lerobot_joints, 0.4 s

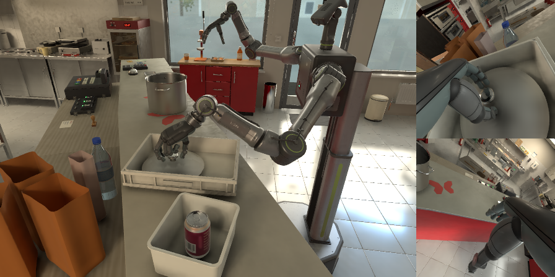R joints 65 58 87 55 -114 14, 689 -495 327, 0 0 -100, 100 0 0, 114, tips 18 -13 147, 25 124 148, 5 125 149, -15 125 145, -33 123 122. L joints 32 59 88 43 -81 30, 707 621 60, 9 -4 -99, -91 -40 -7, 57, tips 18 -18 148, 28 -93 149, 8 -93 149, -12 -48 79, -25 -47 71. Torso joints 872. Camera 445 1490 607, 12 -88 -46, -99 -14 0
{"right_j1.pos": 64.9, "right_j2.pos": 58.2, "right_j3.pos": 86.6, "right_j4.pos": 54.8, "right_j5.pos": -113.8, "right_j6.pos": 14.2, "right_grip.pos": 100, "right_thumb_x.pos": 17.7, "right_thumb_y.pos": -12.6, "right_thumb_z.pos": 147.0, "right_index_x.pos": 25.1, "right_index_y.pos": 124.1, "right_index_z.pos": 148.4, "right_middle_x.pos": 4.7, "right_middle_y.pos": 124.6, "right_middle_z.pos": 149.1, "right_ring_x.pos": -14.9, "right_ring_y.pos": 125.1, "right_ring_z.pos": 144.7, "right_little_x.pos": -33.4, "right_little_y.pos": 122.9, "right_little_z.pos": 122.4, "left_j1.pos": 31.7, "left_j2.pos": 59.1, "left_j3.pos": 87.7, "left_j4.pos": 43.5, "left_j5.pos": -81.2, "left_j6.pos": 29.7, "left_grip.pos": 50, "left_thumb_x.pos": 18.1, "left_thumb_y.pos": -18.2, "left_thumb_z.pos": 147.9, "left_index_x.pos": 28.1, "left_index_y.pos": -92.9, "left_index_z.pos": 149.0, "left_middle_x.pos": 7.5, "left_middle_y.pos": -92.9, "left_middle_z.pos": 148.9, "left_ring_x.pos": -11.6, "left_ring_y.pos": -47.9, "left_ring_z.pos": 79.2, "left_little_x.pos": -25.3, "left_little_y.pos": -46.5, "left_little_z.pos": 71.1, "t1.pos": 872.1}

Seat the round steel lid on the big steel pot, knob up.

{"right_j1.pos": 64.9, "right_j2.pos": 58.2, "right_j3.pos": 86.6, "right_j4.pos": 54.8, "right_j5.pos": -113.8, "right_j6.pos": 14.2, "right_grip.pos": 100, "right_thumb_x.pos": 17.7, "right_thumb_y.pos": -12.6, "right_thumb_z.pos": 147.0, "right_index_x.pos": 25.1, "right_index_y.pos": 124.1, "right_index_z.pos": 148.4, "right_middle_x.pos": 4.7, "right_middle_y.pos": 124.6, "right_middle_z.pos": 149.1, "right_ring_x.pos": -14.9, "right_ring_y.pos": 125.1, "right_ring_z.pos": 144.7, "right_little_x.pos": -33.4, "right_little_y.pos": 122.9, "right_little_z.pos": 122.4, "left_j1.pos": 31.7, "left_j2.pos": 59.1, "left_j3.pos": 87.7, "left_j4.pos": 43.5, "left_j5.pos": -81.2, "left_j6.pos": 29.7, "left_grip.pos": 38, "left_thumb_x.pos": 18.1, "left_thumb_y.pos": -25.0, "left_thumb_z.pos": 147.9, "left_index_x.pos": 28.1, "left_index_y.pos": -85.6, "left_index_z.pos": 149.0, "left_middle_x.pos": 7.5, "left_middle_y.pos": -85.1, "left_middle_z.pos": 148.9, "left_ring_x.pos": -11.6, "left_ring_y.pos": -47.9, "left_ring_z.pos": 79.4, "left_little_x.pos": -24.6, "left_little_y.pos": -46.5, "left_little_z.pos": 70.6, "t1.pos": 872.1}
